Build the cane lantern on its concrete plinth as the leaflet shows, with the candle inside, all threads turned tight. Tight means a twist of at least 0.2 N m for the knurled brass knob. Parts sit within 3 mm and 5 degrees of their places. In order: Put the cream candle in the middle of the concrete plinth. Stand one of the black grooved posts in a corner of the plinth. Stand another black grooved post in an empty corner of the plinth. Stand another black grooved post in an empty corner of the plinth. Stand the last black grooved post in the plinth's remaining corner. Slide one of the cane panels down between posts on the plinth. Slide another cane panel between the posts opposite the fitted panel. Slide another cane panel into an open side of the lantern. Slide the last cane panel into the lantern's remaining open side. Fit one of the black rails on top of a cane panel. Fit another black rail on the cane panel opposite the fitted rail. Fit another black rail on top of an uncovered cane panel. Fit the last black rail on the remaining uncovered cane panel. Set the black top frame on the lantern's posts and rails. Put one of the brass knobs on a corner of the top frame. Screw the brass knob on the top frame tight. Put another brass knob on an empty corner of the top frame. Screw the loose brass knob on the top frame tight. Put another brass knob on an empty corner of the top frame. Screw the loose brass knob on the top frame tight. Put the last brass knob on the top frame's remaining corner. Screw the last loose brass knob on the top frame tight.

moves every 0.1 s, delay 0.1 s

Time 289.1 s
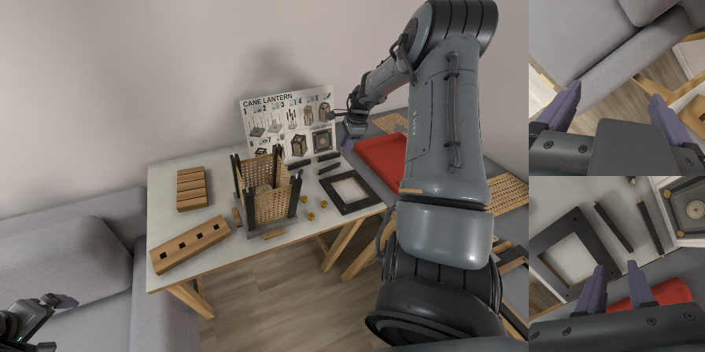C548 R583646409500600499493501600030e571529341 L387646263481596518545493589094e460635204 E437548

R478535497501476500500
R482528497500481500500
R487520498500486500500
R492513499500491500500
R496507500500496500500
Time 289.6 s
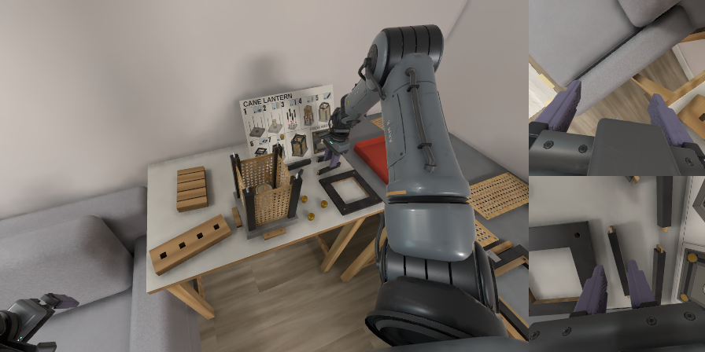C548 R573662407500600500457500590030e563539348 L387646263480596518545493589094e460635204 E437548

R499502500
hold
hold
R500506501500499501500
R499513501
R499518500500499500500 L500500500
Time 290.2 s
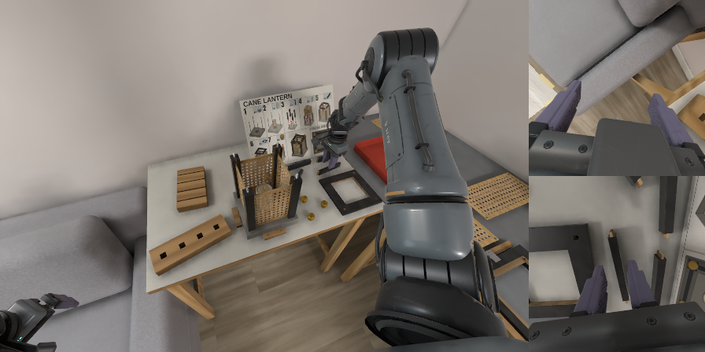C548 R572664407500600500455500589030e563540349 L387646263481596518545493589094e460635204 E437548

R500520500
R500518500
R500513500
R500506500
R500502500
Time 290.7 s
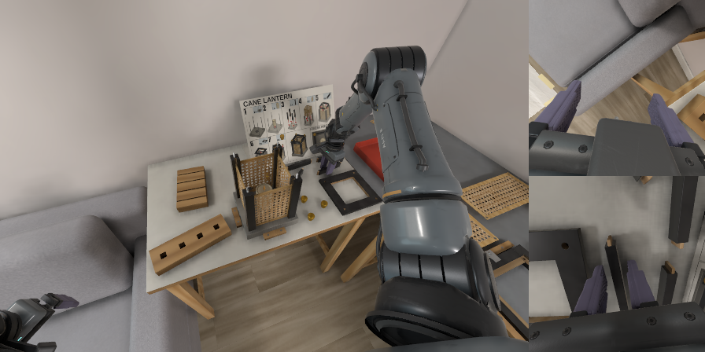C548 R572673407500600500454500589030e564547351 L387646263481596518545493589094e460635204 E437548

hold
R500500500500500500470
hold
hold
hold
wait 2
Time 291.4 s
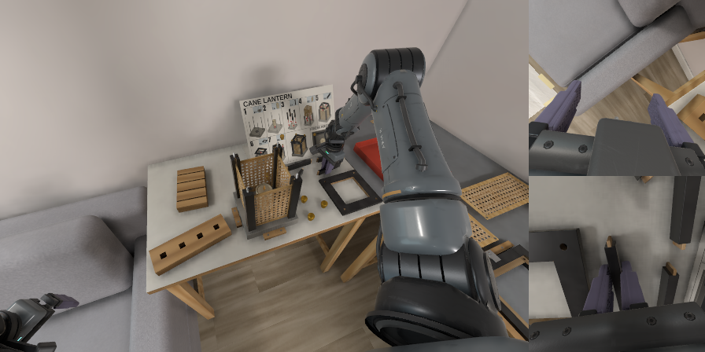C548 R572673407500600500454500589012e564548352 L387646263481596518545493589094e460635204 E437548

hold
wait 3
R499492499500501500500
R496484498500503500500
R489478493500509500500
R483474487500516500500
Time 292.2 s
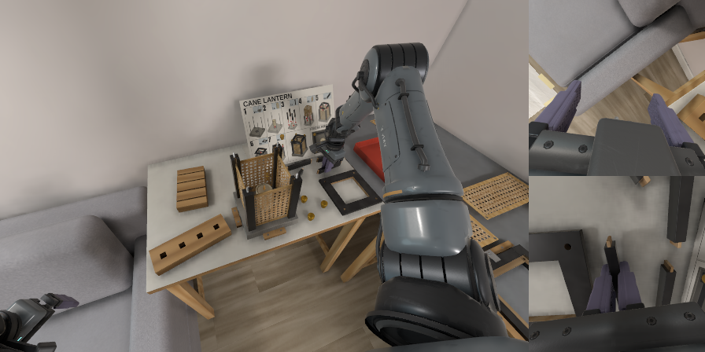C548 R571670407500600500456500590011e563545350 L387646263481596518545493589094e460635204 E437548

R476466482500522500500
R472460479500527500500
R469457477499529500500
R468457476499530500500e517467474
R468456476499530500500e534475475
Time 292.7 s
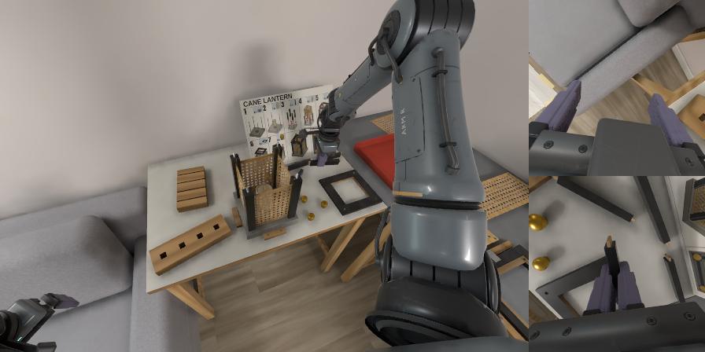C548 R560653398500600501492499600011e562525340 L387646263481596518545493589094e460635204 E437548

R468455475499530500500e539484479
R468456475499530500500e538494485
R467456476499530500500e535503492
R467456476499530499500e529509498
R468457476499530499500e515505499
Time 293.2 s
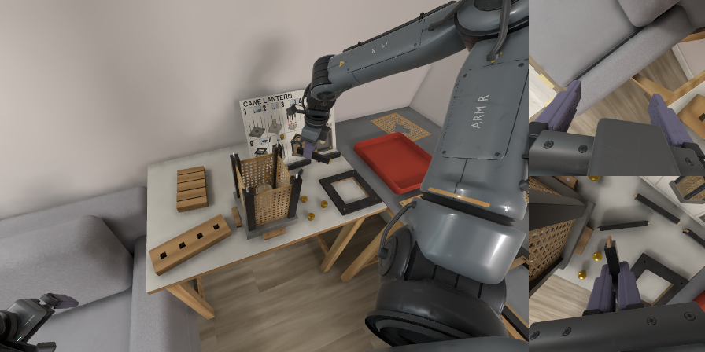C548 R541626383499600501552500585011e582518329 L387646263481596518545493589094e460635204 E437548

R469463477499529500500
R471470479500527500500e497499500
R475480481499523500500e498505506
R479488484499519500500e496505507
R485494489500514500500
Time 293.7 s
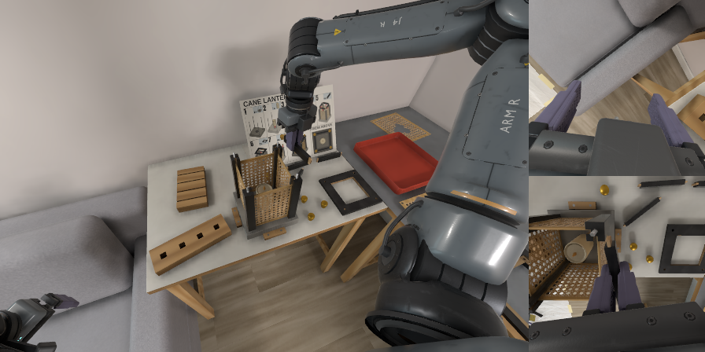C548 R526609372500600501586500551011e586520329 L387646263481596518545493589094e460635204 E437549

R489497493500509500500
R494499496
hold
hold
R500501501500501500500
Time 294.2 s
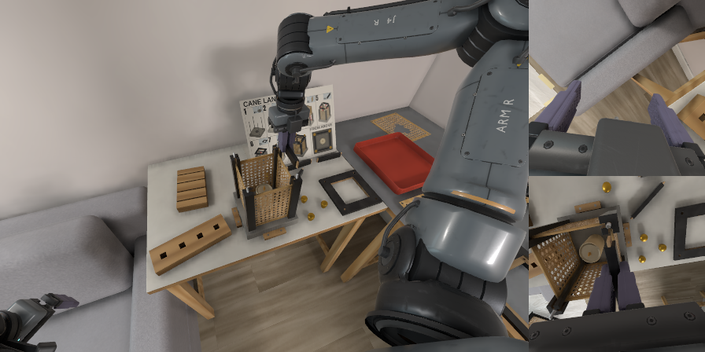C548 R520607368500600500594500535011e584520331 L387646263481596518545493589094e460635204 E437548

R500503501
R500504500
R500505499
R500506500
R500506500
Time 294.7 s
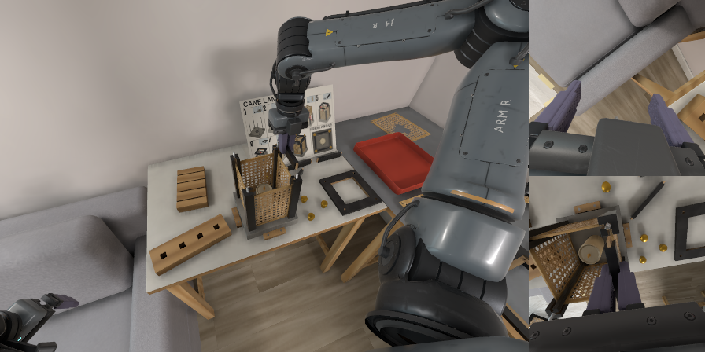C548 R520609368500600500594500534011e584521331 L387646263481596518545493589094e460635204 E437548

R500506500
R500506500
R500505500
R500505500
R500506500
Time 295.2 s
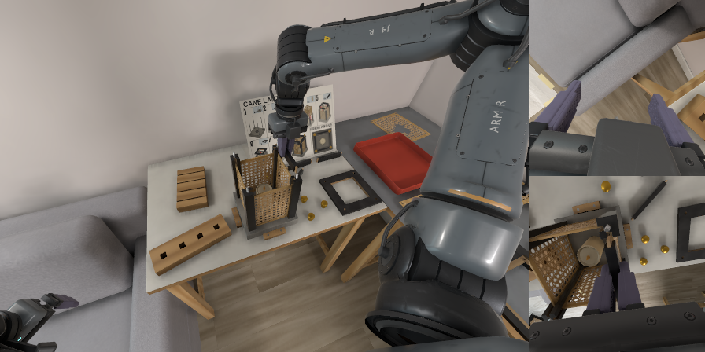C548 R520611368500600500594500534011e584522333 L387646263481596518545493589094e460635204 E437548

R500506499
R500506499
R500505500
R500505501
R500505501
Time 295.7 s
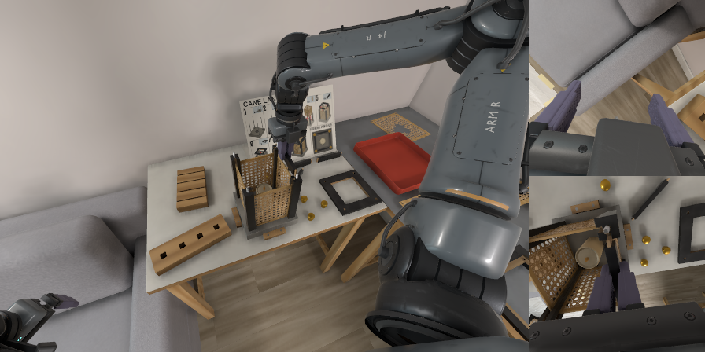C548 R520615368500600500594500534011e584524334 L387646263481596518545493589094e460635204 E437548

R500506500
R500506500
R500505500
R500505500
R500506500
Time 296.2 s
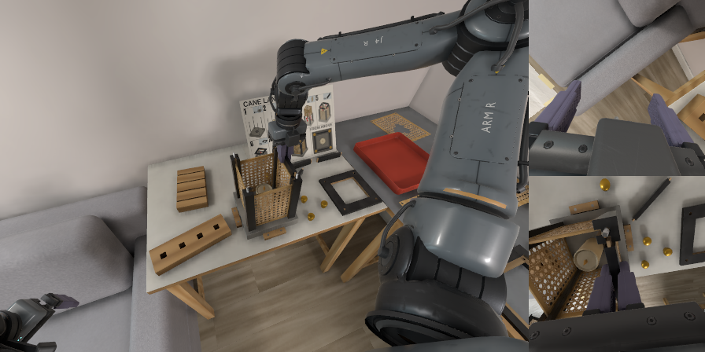C548 R520618368500600500594500534011e584525335 L387646263481596518545493589094e460635204 E437548

R500506500
R500505500
R500505500
R500505500
R500504500
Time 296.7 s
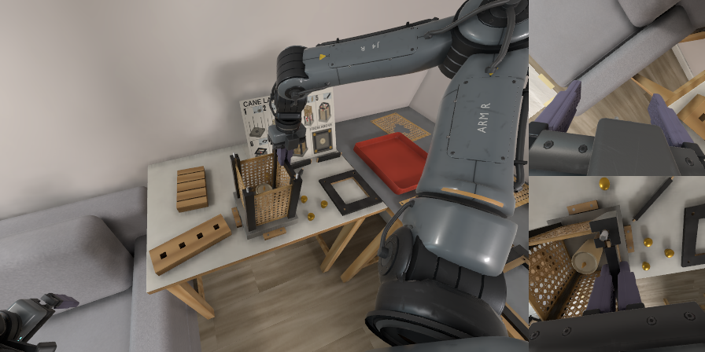C548 R520621368500600500594500534011e584527336 L387646263481596518545493589094e460635204 E437548

R500500500
hold
hold
hold
hold
hold
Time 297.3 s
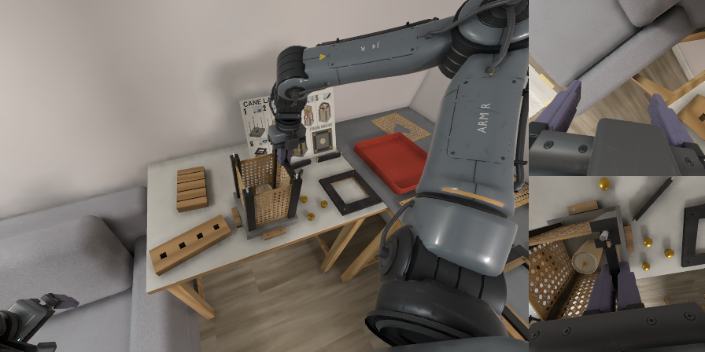C548 R520621368500600500594500534011e584527336 L387646263481596518545493589094e460635203 E437548

R500500500500500500515
hold
hold
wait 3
R500498500
R500490500
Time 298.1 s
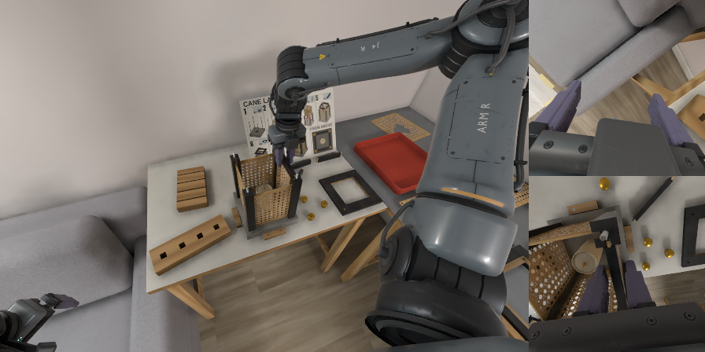C548 R520621368500600500594500534026e584527336 L387646263481596518545493589094e460635204 E437548

R501481502500501501504
R504475505500505500500
R506475508500508500500
R505483508500507500500
R505491507500506500500
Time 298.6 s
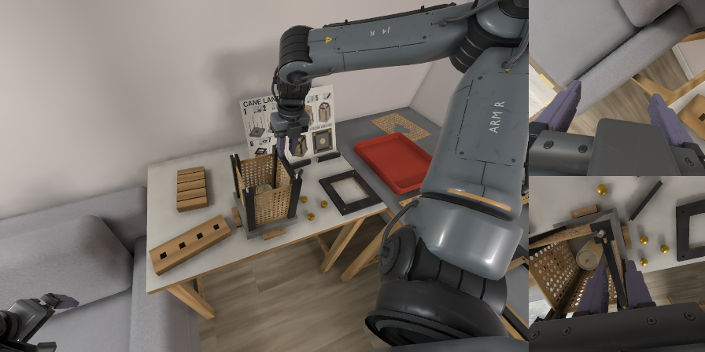C548 R521611370500600500596500527026e585523333 L387646263481596518545493589094e460635204 E437548

R506495508500508500500
R507494511500509500500
R508495510499509500500
R507497509500508500500
R506501508500507499500
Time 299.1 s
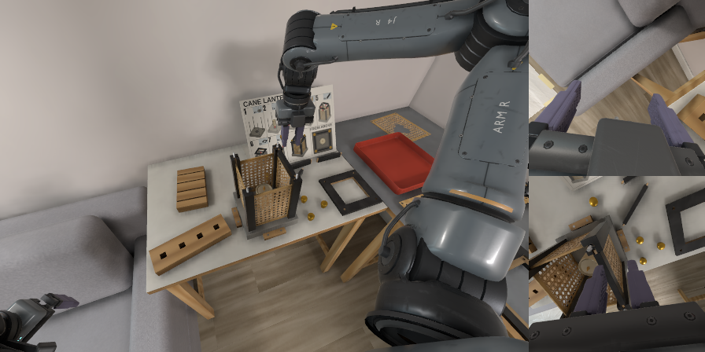C548 R525607375499600500599501513030e586522332 L387646263481596518545493589094e460635204 E437548

R505504508500507499500
R504506507500506500500
R504507506500505500500
R506512507500507500500
R507519509500509500500
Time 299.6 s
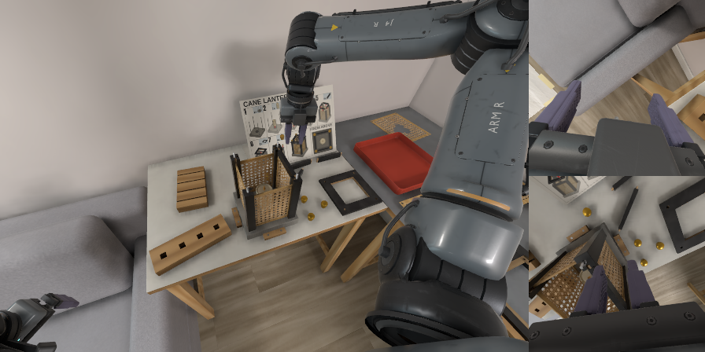C548 R527608378500600500600500501030e586524333 L387646263481596518545493589094e460635204 E437548

R508526511500510500500
R508530512500510500500
R506526510501508500500
R504518506501506500500
R504514505500505500500
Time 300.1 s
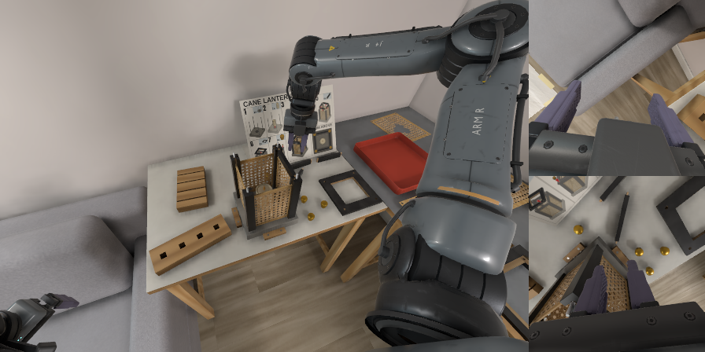C548 R531622384500600500599500483030e587532339 L387646263481596518545493589094e460635204 E437548

R504517506500505500500
R506528509500508500500
R509540513500512500500
R511550515500514500500
R512554517501515500500
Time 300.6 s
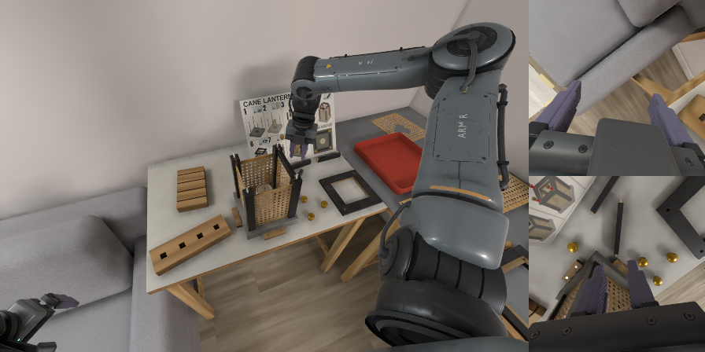C548 R535636389500600499595500469030e588540343 L387646263481596518545493589094e460635204 E437548

R511549515501513500500
R509540512501511500500
R506529509500508500500
R504520506500505500500
R502510504501503500500
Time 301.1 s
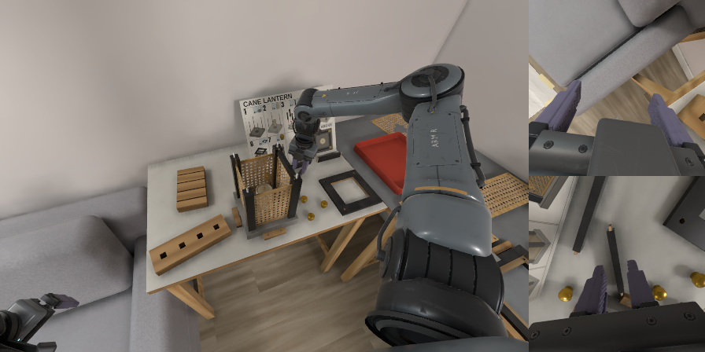C548 R540660396500600499586500448030e587557350 L387646263481596518545493589094e460635204 E437548

hold
hold
R499506501
R499513501
R500519500
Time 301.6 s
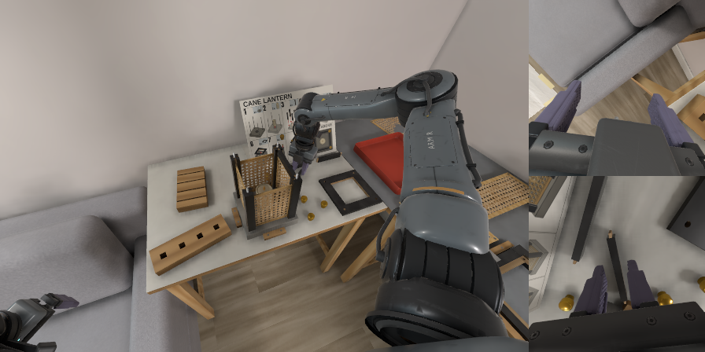C548 R540663397500600500584500446030e587559350 L387646263481596518545493589094e460635204 E437548

R500520500
R500518500
R500513500
R500507500
hold
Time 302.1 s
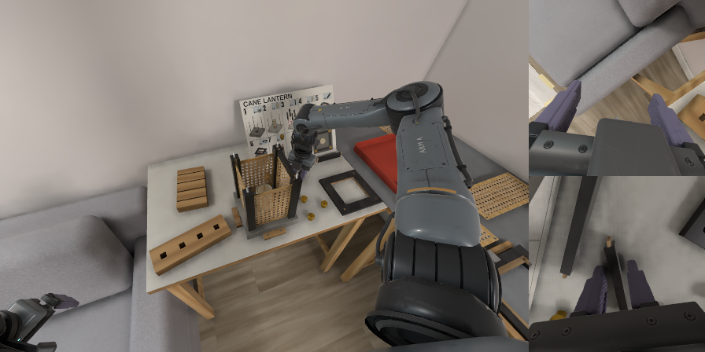C548 R540673397500600500584500446030e585565352 L387646263481596518545493589094e460635204 E437548

hold
R500500500500500500470
hold
hold
hold
hold
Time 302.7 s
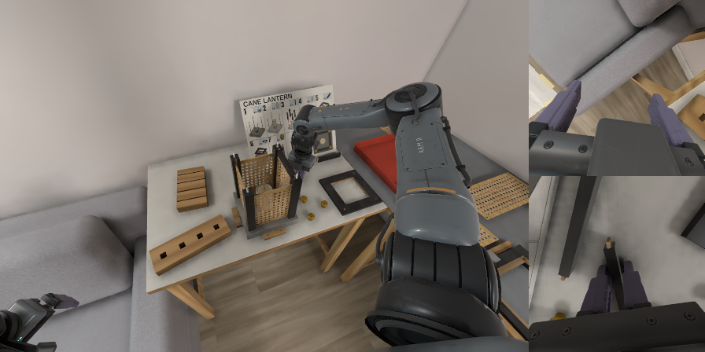C548 R540674397500600500584500446013e585566352 L387646263481596518545493589094e460635204 E437548

hold
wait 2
R500490500
R499478500500499500500
R497463499500498500500
R496452497500498500500e503467492
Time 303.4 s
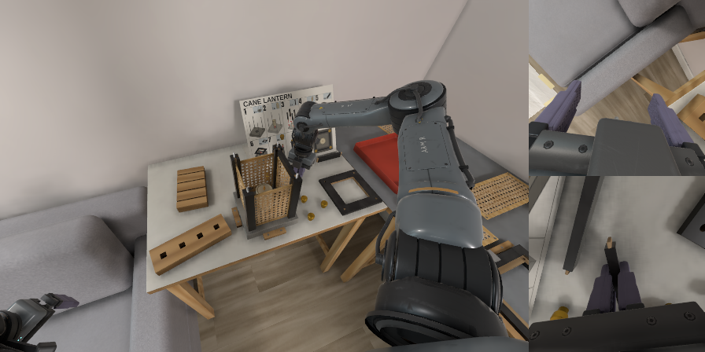C548 R540669397500600500584500446011e586564351 L387646263481596518545493589094e460635204 E437549

R494445495499497500500
R493443494499496500500
R491441493499496500500
R491441493500496500500
R492442493500496499500e490458483
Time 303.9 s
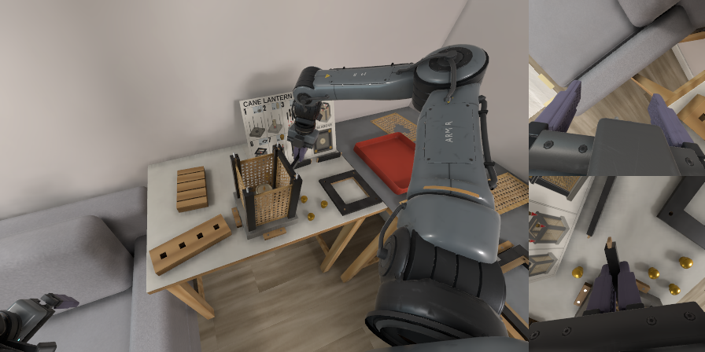C548 R536639395499600500588501452011e588545346 L387646263481596518545493589094e460635204 E437548

R492443493499496499500e486456481
R490450493499495500500e485461480
R489459492499495500500e486469482
R482470486500491500500e487477486
R471479479500486500500
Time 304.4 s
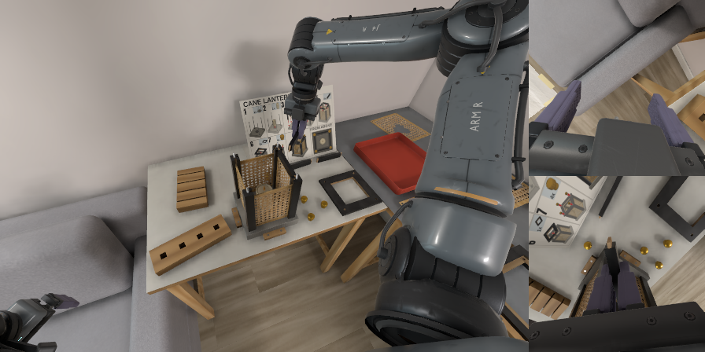C548 R532611390500600500591500459011e581525336 L387646263481596518545493589094e460635203 E437549

R461488471500482500500e486491496
R455493466500479500500e484494499
R453497464499477500500
R453499464499477501500
R454500465500478501500e478499503
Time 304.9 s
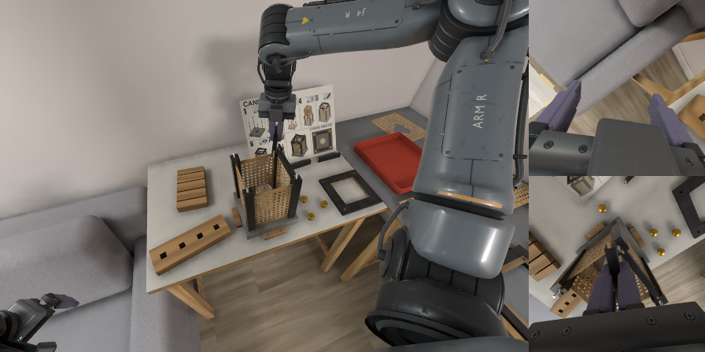C548 R510604374501600500600499494011e572518333 L387646263481596518545493589094e460635204 E437548

R458500468500480501500e477501504
R465501473499483500500e478502503
R471502479499486500500e481504504
R479505486500490501500e488508507
R487507491500494501500e493507506
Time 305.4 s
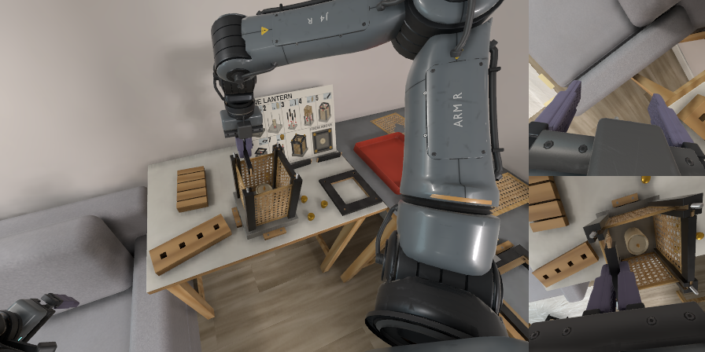C548 R489605358500600500596500529011e559518334 L387646263481596518545493589094e460635204 E437549

R495505495
hold
hold
R500500501
R500502501
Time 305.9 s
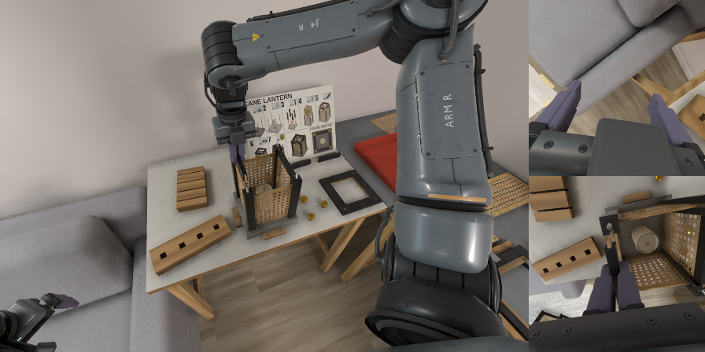C548 R486606356500600500594500534011e558520335 L387646263481596518545493589094e460635204 E437548

R500505500
R500506500
R500506500
R500505500
R500505500
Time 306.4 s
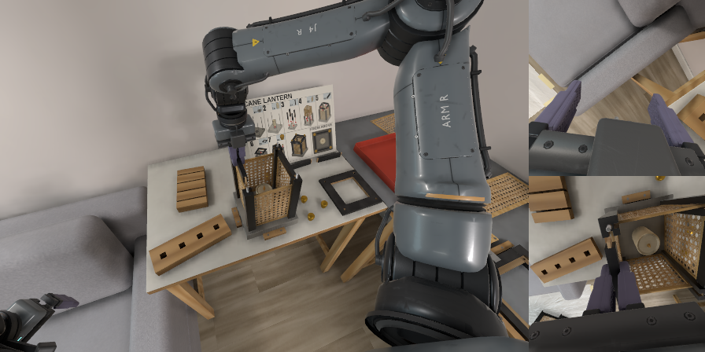C548 R486609356500600500594500534011e557521336 L387646263481596518545493589094e460635204 E437548

R500506500
R501506500
R501506501
R500505501
R500505500
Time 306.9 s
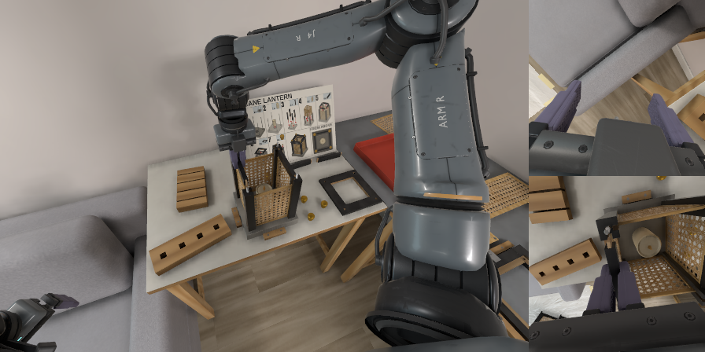C548 R486612356500600500594500534011e557522337 L387646263481596518545493589094e460635204 E437548

R500505500
R500506500
R500506500
R500506500
R500505500
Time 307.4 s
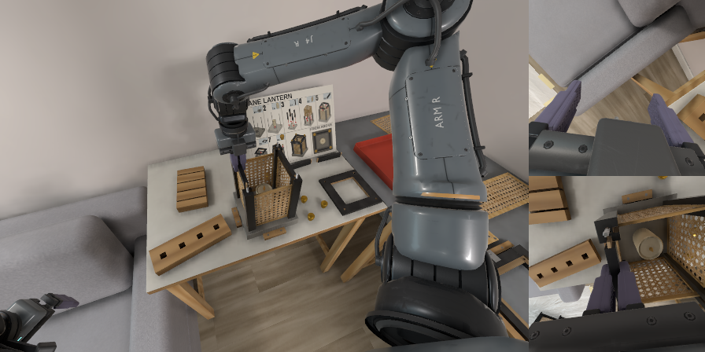C548 R486615356500600500594500534011e557523338 L387646263481596518545493589094e460635204 E437548

R500505500
R500506500
R500506500
R500505500
R500505500
